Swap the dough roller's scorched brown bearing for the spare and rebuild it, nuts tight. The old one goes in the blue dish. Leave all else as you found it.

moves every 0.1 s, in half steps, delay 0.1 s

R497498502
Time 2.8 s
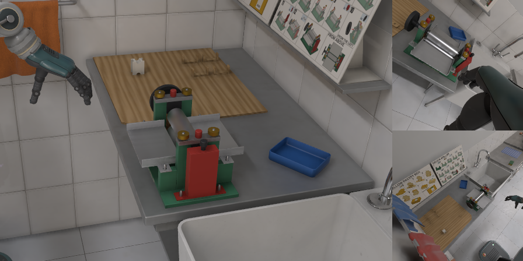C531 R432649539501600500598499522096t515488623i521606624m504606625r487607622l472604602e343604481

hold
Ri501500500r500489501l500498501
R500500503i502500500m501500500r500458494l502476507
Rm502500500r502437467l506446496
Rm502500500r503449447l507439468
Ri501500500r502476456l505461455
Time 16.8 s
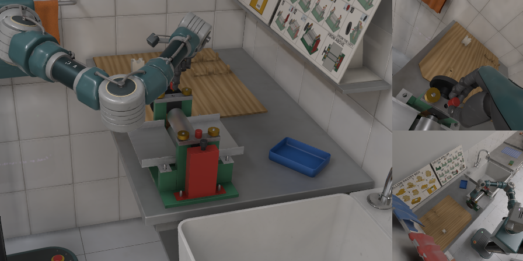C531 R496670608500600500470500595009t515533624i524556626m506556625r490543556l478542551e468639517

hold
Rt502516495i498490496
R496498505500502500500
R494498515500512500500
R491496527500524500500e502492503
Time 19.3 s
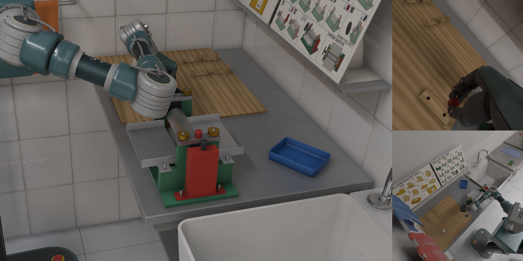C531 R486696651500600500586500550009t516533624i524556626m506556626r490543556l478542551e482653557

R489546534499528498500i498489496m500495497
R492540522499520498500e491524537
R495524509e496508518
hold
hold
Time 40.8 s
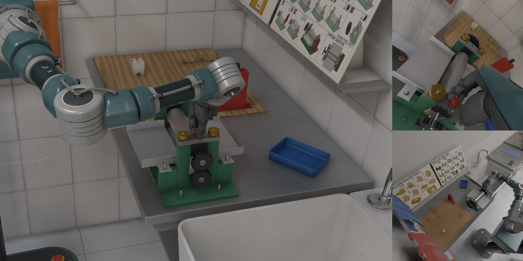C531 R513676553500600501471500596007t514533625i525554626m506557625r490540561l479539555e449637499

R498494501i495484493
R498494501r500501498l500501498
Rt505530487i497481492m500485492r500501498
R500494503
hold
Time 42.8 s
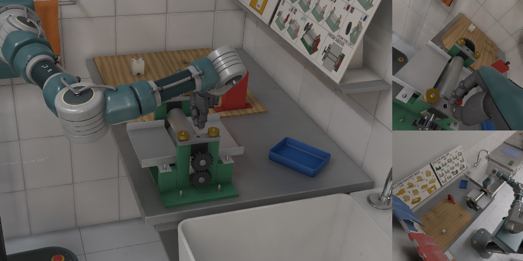C531 R513670553500600501471500596002t512537623i522546623m505563627r490543556l478542551e450636499

R492496519500508500500
R488494537503516500500t503518493
R480492556503526500500
R477492571504534499500
R473494579504538499500
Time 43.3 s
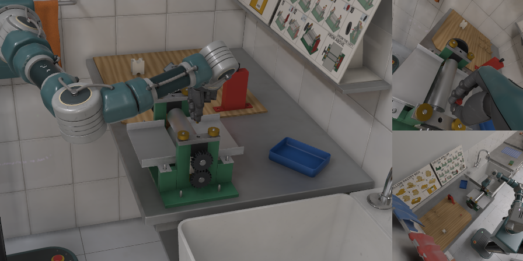C531 R511669561500600502484498599002t513538623i523547623m505563627r490543556l478542551e449636498

R473496579504540499500
R474496581504540499500i501502501m500480489
R474494581504540499500
R474494581506538498500
R474494581506538498500
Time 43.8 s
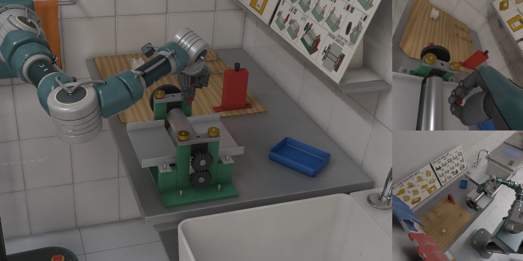C531 R505668582502600504519495598002t514538623i523547624m505563627r490543556l478542551e447635497

R473494579504538499500
R473494579506538501500t499510497i500503501m500485493e528506524
R474496581506540501500t499511496m500484492e535510526
R474496581504540499500t499514495m500481490
R473498579503538498500t498512496m501482491
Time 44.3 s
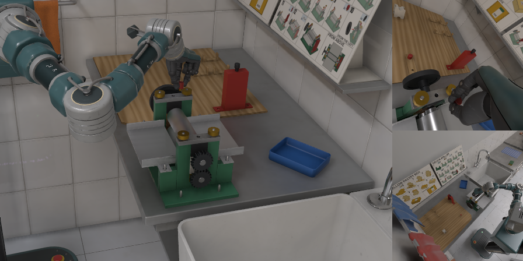C531 R499667602504600507551491586002t515538624i523549624m505562626r490543556l478542551e454637502

R473498579503538498500t498514495i500501500
R471502581503540498500t499516494
R474506581503540498500t500517493m499480490
R475516578505538496500
R476530574503536498500i501503502
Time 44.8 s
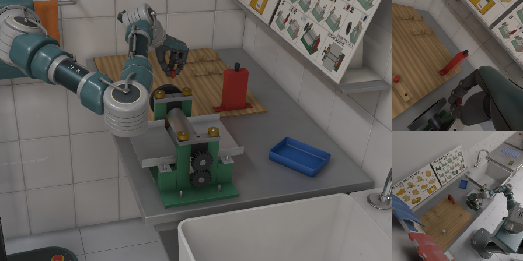C531 R494668622509599508576488564002t513538623i523547623m508564627r490543556l478542551e470644520

R476556567503532498500
R478580563502530496500t504518493i501505502m496479489
R480596556500528497500
R482598552500524497500e498560565
R484600545500520497500e489556554
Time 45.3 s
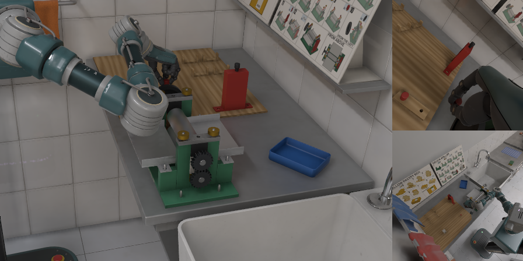C531 R489686639513599507590485540003t513537623i523548624m510563626r490543556l478542551e478658544

R485596537500518497500e485554542
R488580524500512497500t505518493i501503501
R493556513502506499500
R496528505t506512497i501504502m496483493
hold
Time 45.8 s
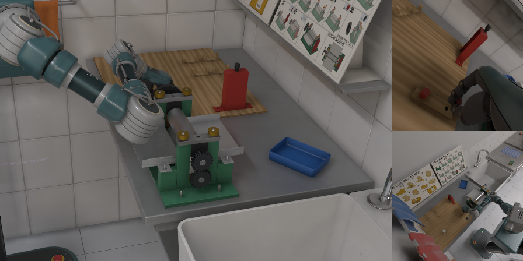C531 R487706645515599506594484530003t513537623i524548624m509563626r490543556l478542551e475670554

Rm497482492
R497498502t502512496i499501500m499481491
R497500502i499498499m499482491
R498512501499502498500t501513495m499484492
R498524501t501514495
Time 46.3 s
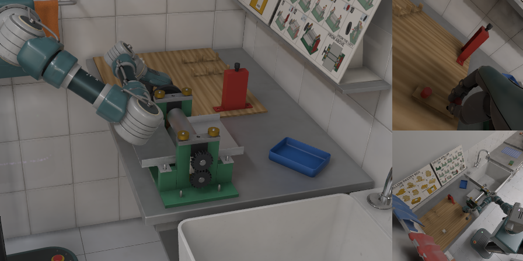C531 R487706645515599506594483530004t517537624i524551625m505561626r490543556l478542551e474671554

R498526501t500514495m500482491
R498522501t499514495
R497512500t499512495i499499499m500484492
Rm500486493
Rt498514495i499498499
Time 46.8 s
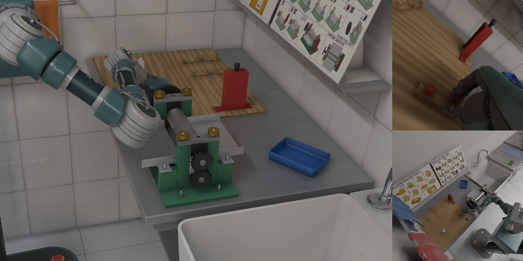C531 R487711645516599506594483529004t517536624i525551625m505560625r490543556l478542551e473673554

Rt498516494i498496499m500484492
R496502501t498518494i498495499m500482491
R496496501t498518493i498495498
R497490500m501481490
R498488501t497515495i499496498m503485492
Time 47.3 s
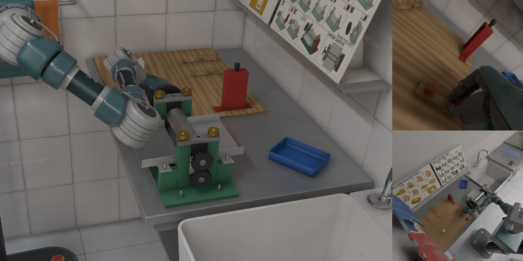C531 R487711645516599505594483529003t517537624i524551625m501558625r490543556l478542551e473673554

Rt496511496i499498499m504487493
Rt495511496
hold
R497500500m501487494
R497508500
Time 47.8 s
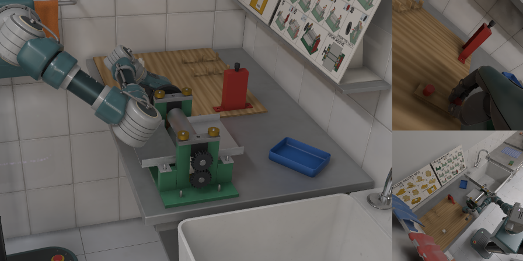C531 R487710646516599505594483529004t516535624i524551625m505559625r490543556l478542551e473673554

R497514500t495513495m501485492e500498497
R498512501
Ri500501500
Ri501503501m499486493
hold
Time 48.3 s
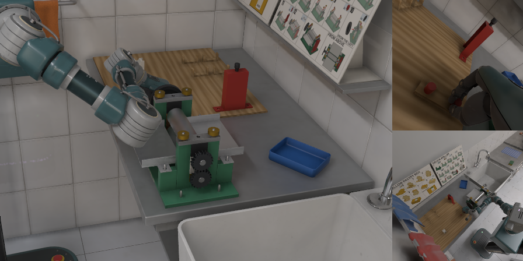C531 R487712645516599505594483529004t513535624i523548624m507561625r490543556l478542551e473672554

Rt499514496m499485493
R497504502m499483492
R497508502
R497508502
hold
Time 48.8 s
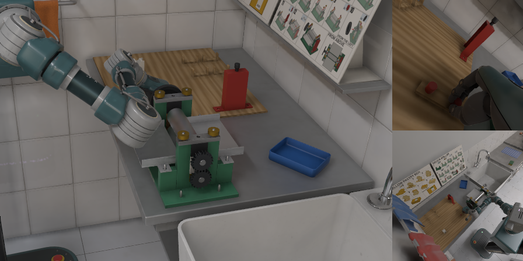C531 R487713645516599505594483529004t514535624i524550624m504560625r490543556l478542551e473673554

Rt498514495i500499500m501483491
Rt498516494i499497500m501482491
Rt499513496m501485493
R497502500t500504499i500500499m501495498
Rt500499500i500502499m501501500
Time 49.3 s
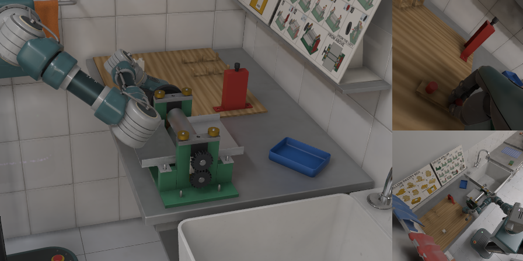C531 R487713646516599506594483529004t514536624i523550625m502559625r490543556l478542551e473673554

Rt500498500i501503500m501502500
Rt500497500i500503500m501502500
Rt500497500i500504500
Rt500494500i501509500m501504500r500499501l500499501
Rt500489500i500519500m501511499r500499502
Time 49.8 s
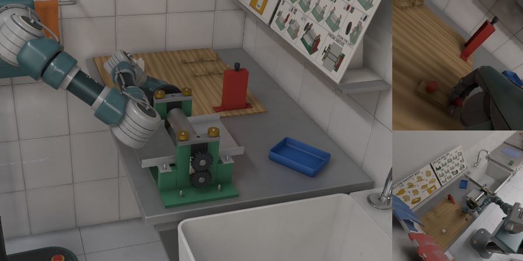C531 R487713645516599505594483529011t514533624i524554624m503564626r490543556l478542551e473673554

Rt501488500i499522500m502516499r500498506l501498505
Ri499513501m502509500r500499504l501499503
Ri500504501m502501500l501499506
Rt500499500m501496500r500500502
Ri500498500l500499504
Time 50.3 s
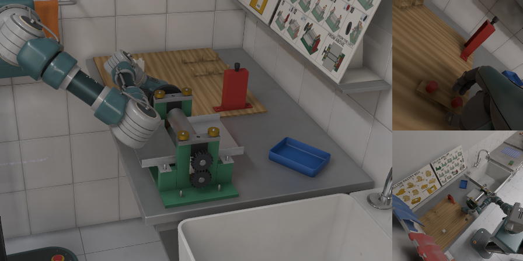C531 R487713645516599505594483529040t515520624i524575626m506576625r490541561l479540556e473673554

Rr500500502l500500502
R498494501r500500502
R497478500r500500502
R497456500r500500502
R498428491501508502500r500500502
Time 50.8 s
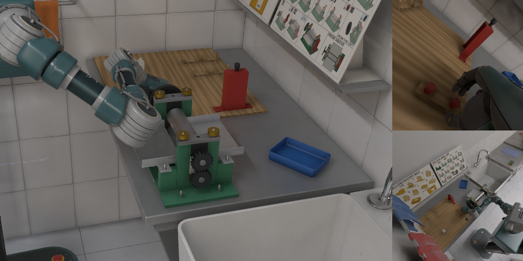C531 R487710645516599506594483529038t515520624i524573626m506574625r490541564l478539559e473673554

R498404481500516503500e521466511
R498386468498526504500e525460519
R497382460498534504500e530448525
R498400458498536507500e544400514
R498420461498534507500e550352502
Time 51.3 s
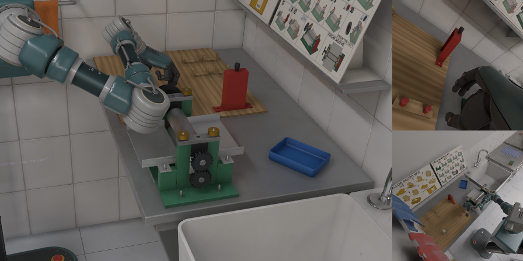C531 R487685638514599503599486510038t515520624i524573626m506574625r490541566l478539559e478664557

R501430462496532505500e539334492
R499440443498546507500e521330484
R498450413499570511500
R501464390501586514500e483356452
R501478390503586513500e474388444
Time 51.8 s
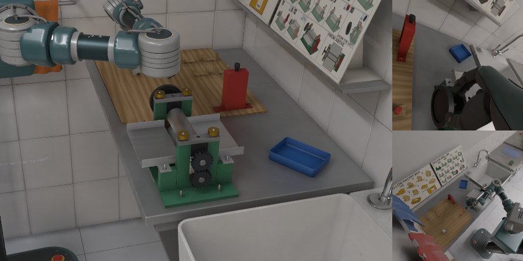C531 R486669622507600499594493467038t515520624i524573626m506574625r490541566l478539559e486625554

R500498409503572510500e474424450
R499520440501548507500e483462468
R499536470501526504500e491484489
R498542491500512503500e498488501
R496534498e499488508
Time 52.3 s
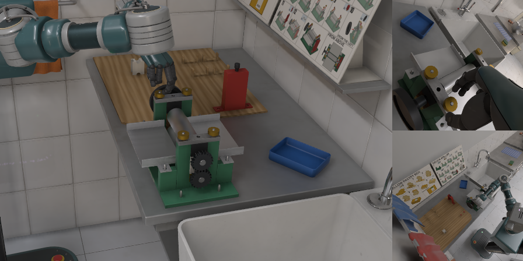C531 R487673605500600500570500429038t515520624i524573626m506574625r490541566l478539559e481608545

R496516501
hold
hold
R498500501t500505500i500495500m500495500
R498500501
Rt500505500i500494500m500495500
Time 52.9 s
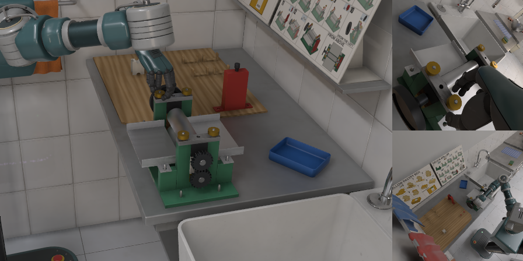C531 R487676605500600500569500428036t515521624i524572626m506573625r490541566l478539559e481607546

Rt500504500i500494500m500495500
Rt500504500i500494500m500495500
Rt500504500i500494500m500495500
Rt500504499i499497499m500498499
Rt501515495i499493497m500494497r500500498l501500498
